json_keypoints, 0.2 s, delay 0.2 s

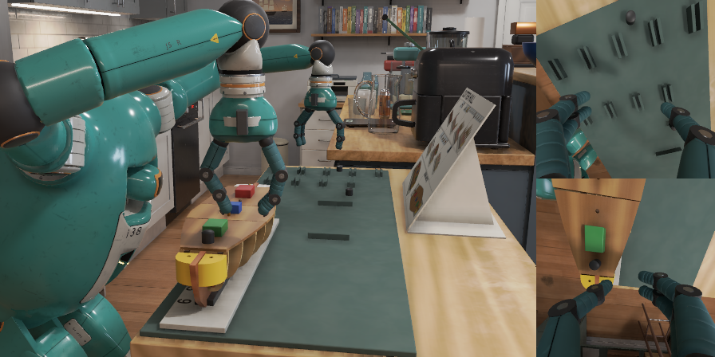R 438 -353 167, 1 1 -100, 99 17 1, 35, tips 0 -27 146, 12 25 146, -12 26 146. L 477 459 116, -1 -1 -100, 93 -37 0, 96, tips 0 57 146, 12 -56 147, -12 -56 146. Base. Camera 597 -1119 384, -16 96 -23, 99 16 0
{"right": {"points": [437.1, -354.2, 287.0, 410.8, -358.1, 166.8, 464.9, -348.7, 167.2], "thumb": [0.0, -26.8, 145.8], "index": [11.5, 25.1, 146.1], "middle": [-11.5, 25.6, 146.4]}, "left": {"points": [478.1, 459.8, 236.1, 531.3, 437.2, 116.0, 423.4, 479.9, 116.2], "thumb": [0.0, 57.5, 145.6], "index": [11.5, -55.9, 146.5], "middle": [-11.5, -55.5, 146.5]}, "base": [0.0, 0.0, 0.000]}

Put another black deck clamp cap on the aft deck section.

{"right": {"points": [436.9, -354.0, 287.0, 410.7, -358.0, 166.7, 464.9, -348.5, 167.2], "thumb": [0.0, -26.5, 145.7], "index": [11.5, 25.2, 146.1], "middle": [-11.5, 25.8, 146.3]}, "left": {"points": [508.3, 538.1, 201.8, 544.3, 511.1, 81.8, 472.1, 565.2, 81.9], "thumb": [0.0, 47.2, 145.7], "index": [11.5, -36.9, 146.7], "middle": [-11.5, -36.4, 146.6]}}
